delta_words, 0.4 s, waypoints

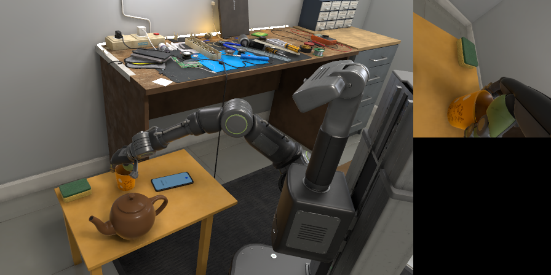R -233 751 922, 11 94 32, -94 0 34, 68, tips 17 9 113, 26 96 111, 6 89 114, -12 48 55, -26 46 50. Camera 824, 4 53 85, 100 -8 0

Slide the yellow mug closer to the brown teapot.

R right 7 near 17 cw 18 close 15t505542490i498488502m500481498r500499500l500500500
